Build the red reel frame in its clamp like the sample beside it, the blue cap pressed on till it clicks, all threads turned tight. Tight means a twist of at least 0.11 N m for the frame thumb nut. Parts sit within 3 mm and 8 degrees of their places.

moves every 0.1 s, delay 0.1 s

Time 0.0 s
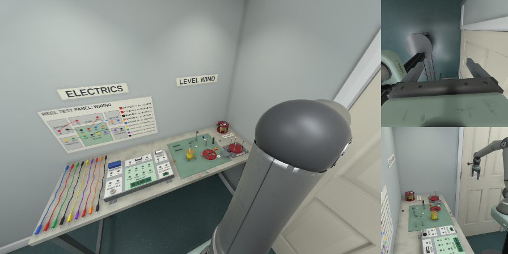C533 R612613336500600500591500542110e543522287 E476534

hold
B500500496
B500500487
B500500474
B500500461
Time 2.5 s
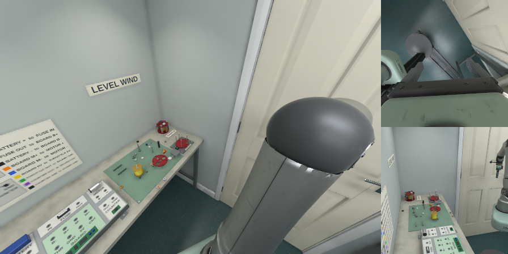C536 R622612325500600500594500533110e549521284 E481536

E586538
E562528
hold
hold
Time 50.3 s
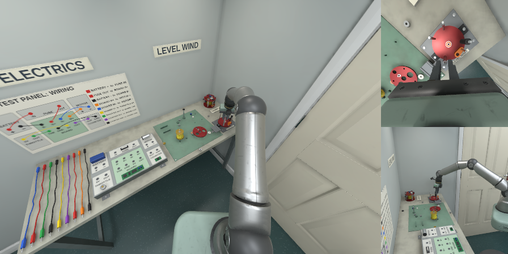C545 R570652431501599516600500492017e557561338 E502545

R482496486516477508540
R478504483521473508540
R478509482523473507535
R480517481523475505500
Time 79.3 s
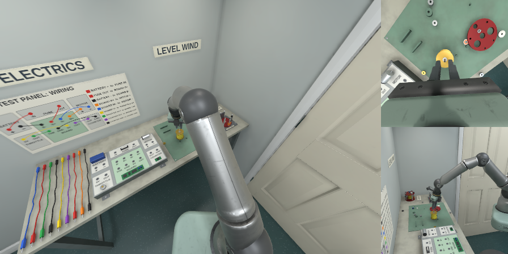C545 R486648402502598520600500491019e511544317 E502545

hold
hold
R500506500501500500500
R500513500
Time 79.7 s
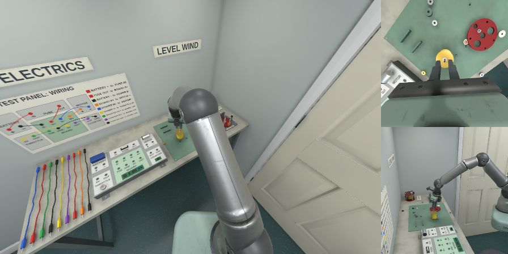C545 R486649402502598521600500491019e511544317 E502545

R500516500
R500516500
R500513500
R500509500
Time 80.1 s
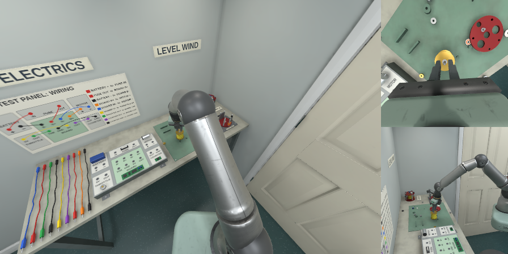C545 R486655402502598521600500491019e510547319 E502545

R500505500
hold
hold
R500499500500500500482
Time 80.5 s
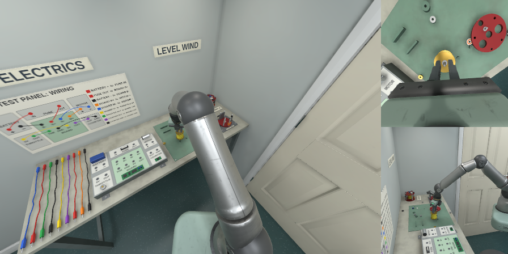C545 R486657402502598521600500491019e509548320 E502545

hold
hold
hold
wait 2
R500491500
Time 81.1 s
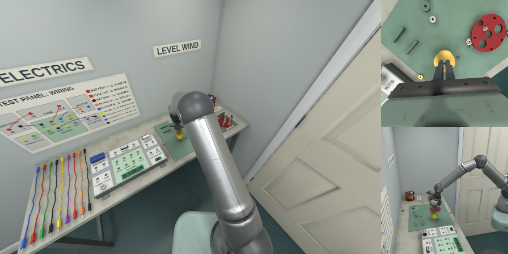C545 R486657402502598521600500491005e509548320 E502545

R501481501
R507470503
R516464506
R527464512
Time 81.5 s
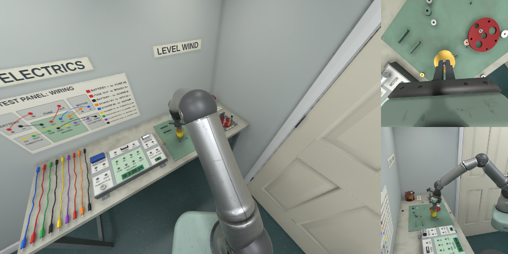C545 R489648403502598521600500491005e513543317 E502545

R536470516
R542478518
R544483519
R546487520
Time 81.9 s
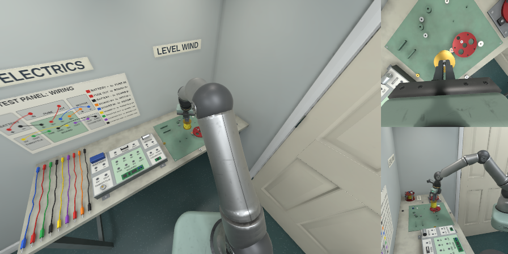C545 R502636409502598521600500491005e520540317 E502545

R546489521
R547492520
R547494520
R547495520
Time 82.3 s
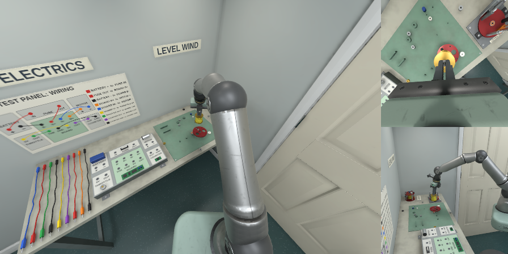C545 R522632418502598521600500491005e530542322 E502545

R547497520
R547498521
R547500520
R547502520
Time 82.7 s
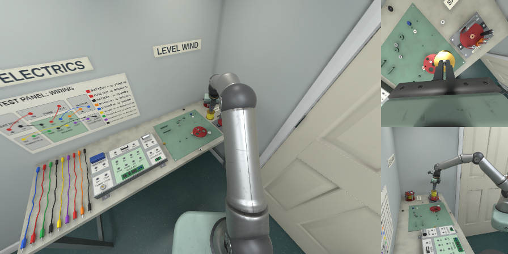C545 R543630427502598521600500491005e540547328 E502545

R547504520
R546507520
R543510519
R533518515
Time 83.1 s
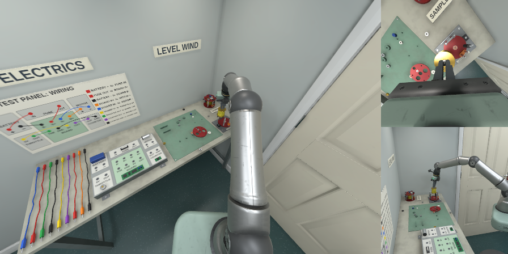C545 R566633437502598521600500491005e553560338 E502545

R522525510
R510528505
R503528501
R499522499
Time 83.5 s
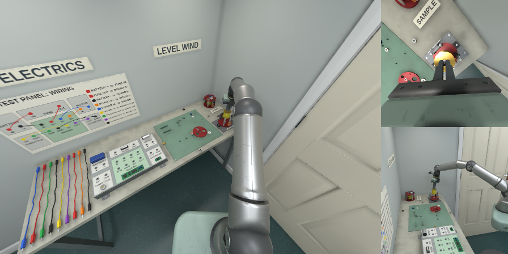C545 R575644441502598521600500491005e556568342 E502545

R499513499
R500506500
hold
R500500500499500500500
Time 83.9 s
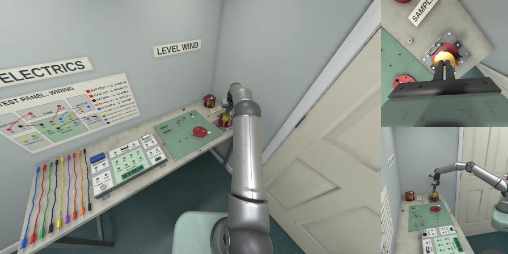C545 R574649441502598521600500491005e556569343 E502545

hold
hold
R500502500501500500500
R501506500502500500500
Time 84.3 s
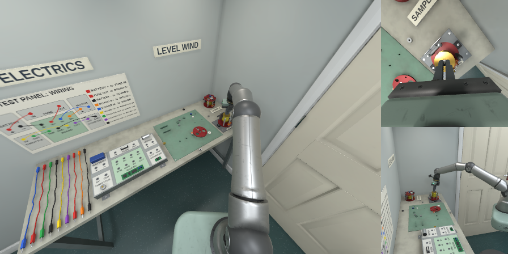C545 R574649441502598520600500491005e556570343 E502545

R501507500
R500506500
R500505500
R500504500
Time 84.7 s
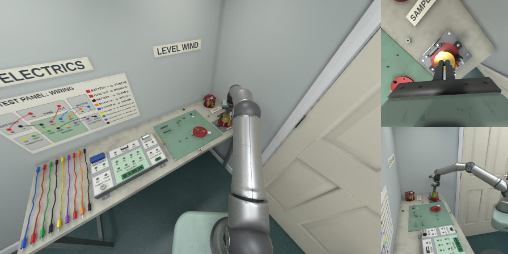C545 R575652441502598522600500491005e557570343 E502545

hold
hold
hold
R500500501500500499510
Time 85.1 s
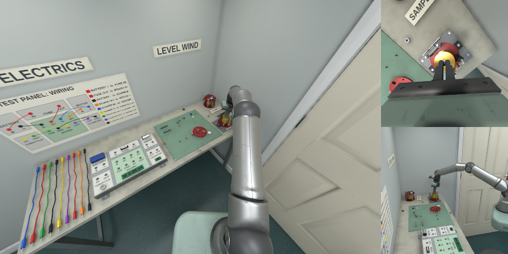C545 R575653441502598522600500491005e557570343 E502545

R500500500500500499508
hold
hold
hold
hold
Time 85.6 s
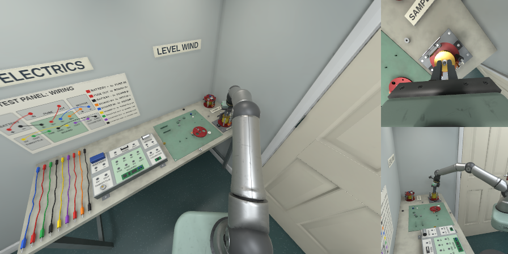C545 R575653441503598522600499491013e556570343 E502545

R500491500
R498482499500499500500
R488481494498495500500
R476488487495491499500
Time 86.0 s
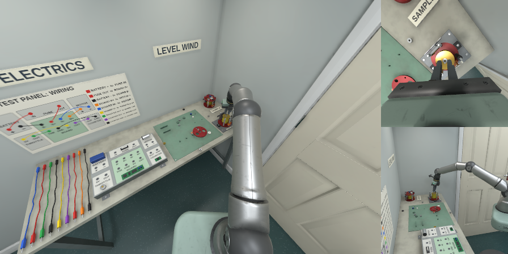C545 R574648441502598522600499493013e556568343 E502545

R465498481492486498500
R457509477490483498539
R454514475490482498500
R454515475490481499500
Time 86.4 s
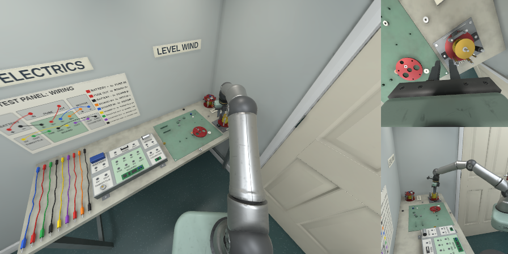C545 R558649432501599510599497515037e550563340 E502545

R455515475490481500500
R455516475490482500500
R456516476491482501500e479503501
R459517478491483502500e481506502
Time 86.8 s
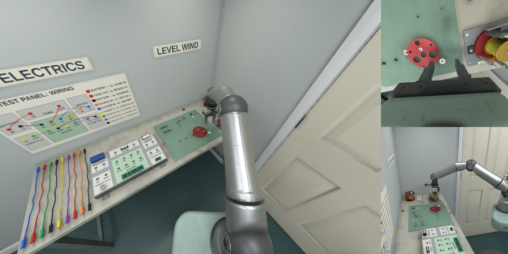C545 R535656419501600494589502546052e539562340 E502545

R468517482492487501500e487508503
R476517487495491501500
R487516493497495501500
R496513498
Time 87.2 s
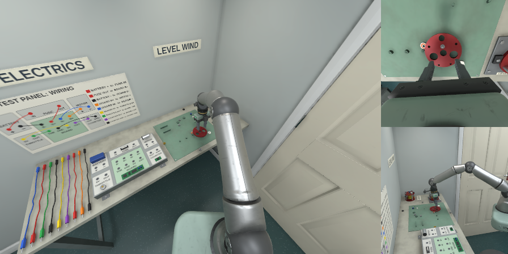C545 R525663413501599486581507558052e535565341 E502545

R500507500
hold
hold
R500505500
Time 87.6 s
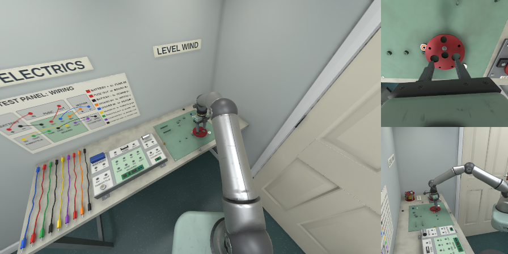C545 R524666413501599486581508558052e535567342 E502545

R500510500499500499500
R500513500
R500513501
R500511500
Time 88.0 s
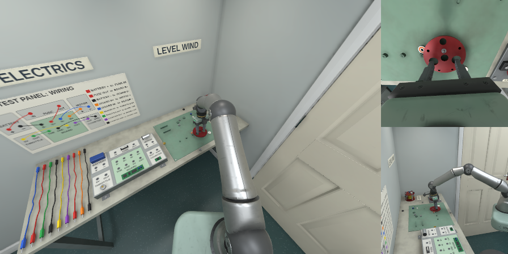C545 R524671413502599485581508558052e534570343 E502545

R500507500
R500503500
R500501500
R500500500500500500460
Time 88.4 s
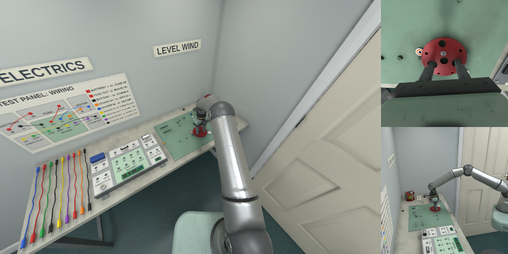C545 R524673413502599485581508558052e534571344 E502545

R500500500500500500460
R500500500500500500460
R500500500500500500490
R499502499500500500490
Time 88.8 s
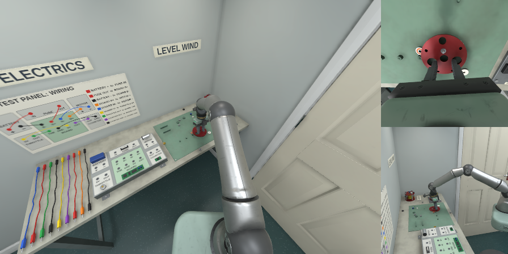C545 R525672414502599485581507558035e534571344 E502545

R499502499500500500490
R499502499500500500490
hold
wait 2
R500500500
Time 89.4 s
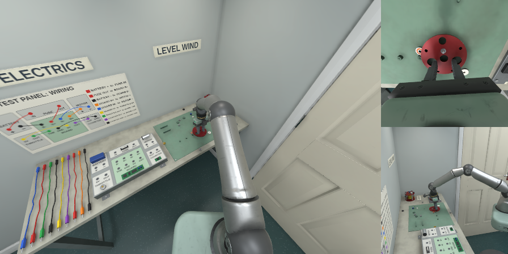C545 R525672413502599485581507558035e534570344 E502545

hold
hold
hold
R500500500500500500517
hold
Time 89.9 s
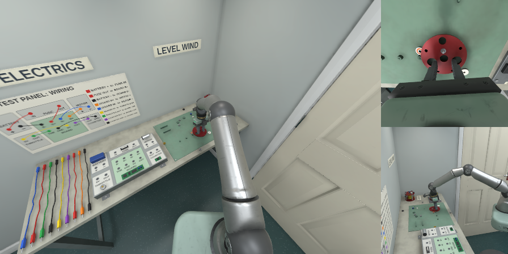C545 R525672413502599485581507558035e534570344 E502545

hold
hold
hold
hold
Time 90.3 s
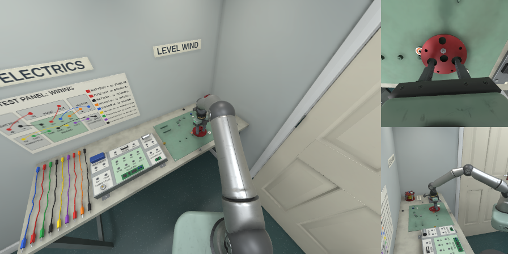C545 R525672413502599485581507558052e534570344 E502545

R500493500
R500486500
R500484500
R500488499
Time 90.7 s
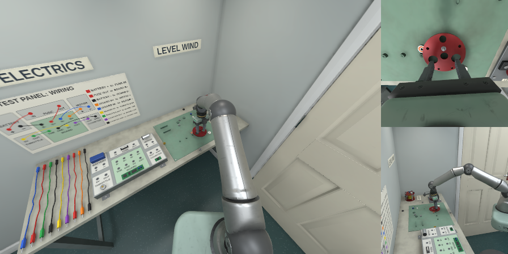C545 R525668413502599485581507558052e534569343 E502545

R500493500
hold
hold
hold
R498505502500501500500
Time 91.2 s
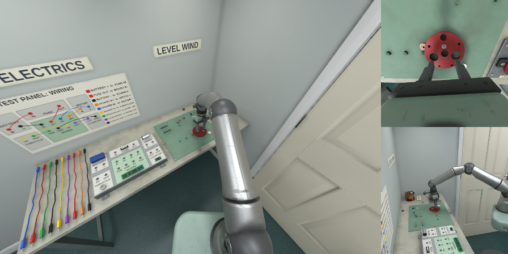C545 R525666413502599485581507558052e535567342 E502545

R497510503
R498513503500501500500
R499513501
R500511501
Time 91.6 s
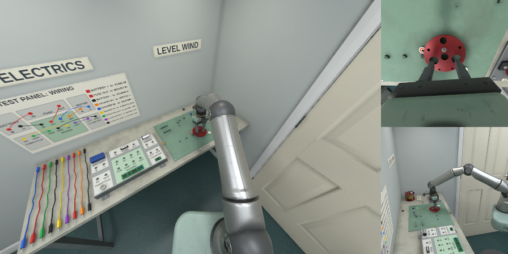C545 R524670414502599485582507557052e534571344 E502545

R500507500
R500504500
hold
R500500500
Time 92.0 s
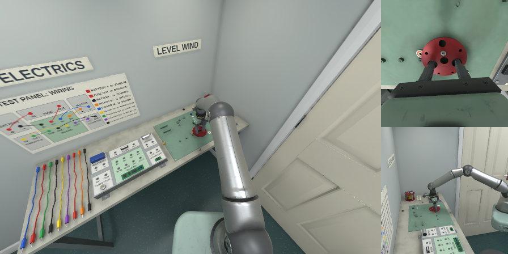C545 R524673414502599485582507557052e534572344 E502545

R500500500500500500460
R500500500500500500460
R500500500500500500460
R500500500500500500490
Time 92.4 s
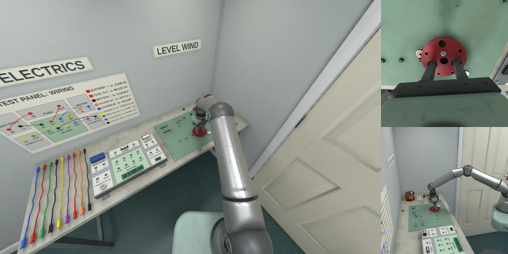C545 R524673414502599485582507557044e534572344 E502545

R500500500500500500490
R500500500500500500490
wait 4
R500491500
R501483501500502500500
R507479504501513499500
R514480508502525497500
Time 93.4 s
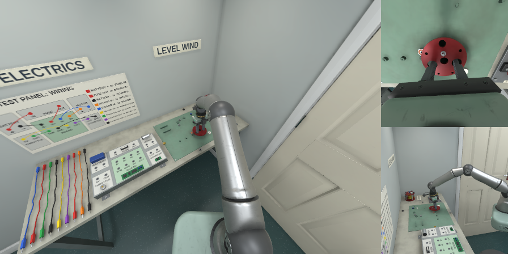C545 R524669415502599485583507556044e534570343 E502545

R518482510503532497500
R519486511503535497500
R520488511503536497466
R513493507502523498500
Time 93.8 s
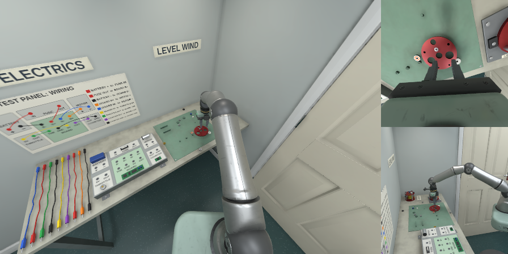C545 R531661419500599489599502514034e535567342 E502545

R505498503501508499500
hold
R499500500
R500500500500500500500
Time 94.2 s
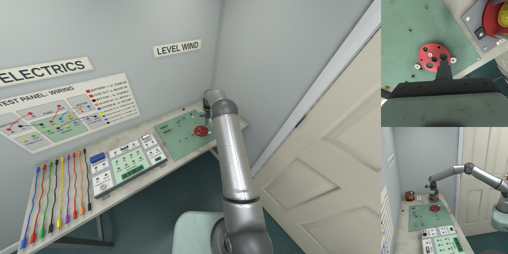C545 R534660421500600491600500493000e536567342 E502545

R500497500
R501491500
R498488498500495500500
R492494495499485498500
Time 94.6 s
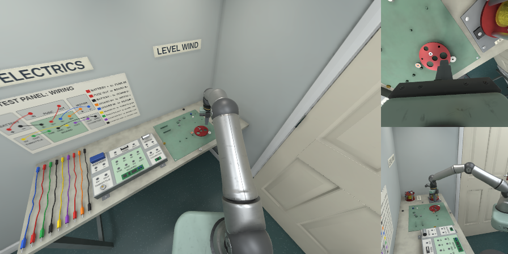C545 R534656420500600491600500496000e536566341 E502545

R487501492498476497540
R485507491498472498540
R488511492498474498537
R489513493498480498500
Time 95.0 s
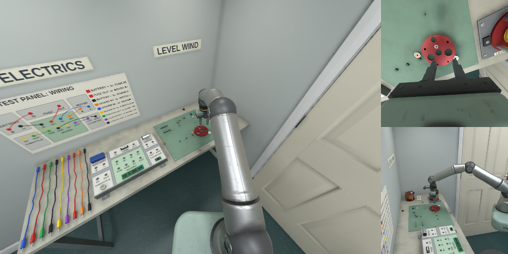C545 R529659417507599489594497534052e532565340 E502545

R492514495499487499500
R498512498499494499500
R500509500
R500505500500500500500
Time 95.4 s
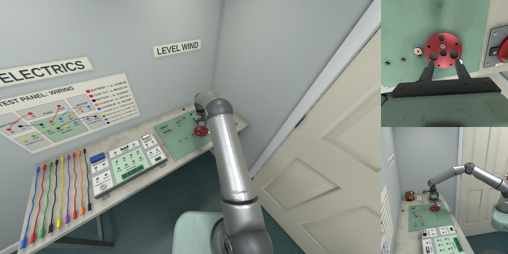C545 R527664415510599489589496545052e531567341 E502545

hold
R500500500
hold
R500503500
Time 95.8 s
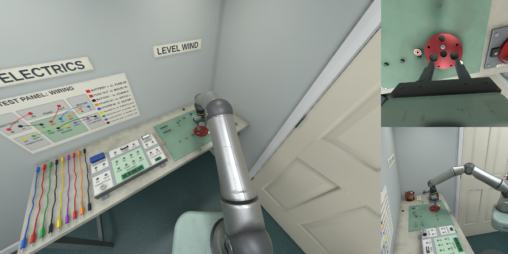C545 R527664415510599489589496545052e531567341 E502545

R500508500
R500514500
R500517500
R500516500
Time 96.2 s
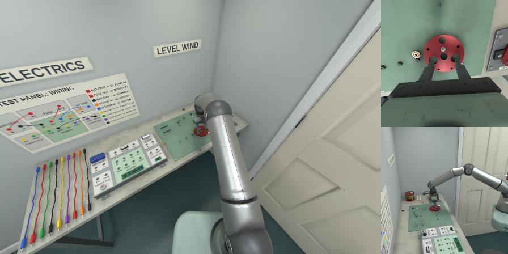C545 R527670415510599489589496545052e531569343 E502545

R500512500
R500507500
R500503500
hold
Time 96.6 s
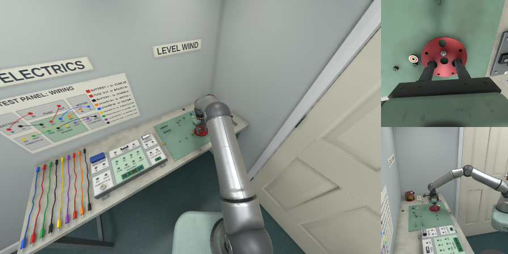C545 R527673415510599489589496545052e530571343 E502545

R500500500500500500460
R500500500500500500460
R500500500500500500490
R500500500500500500490
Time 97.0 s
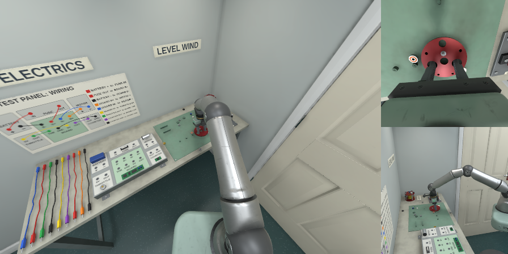C545 R527673416510599489589496545044e530571343 E502545

R500500500500500500490
hold
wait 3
R500491500
R501482501500502500500
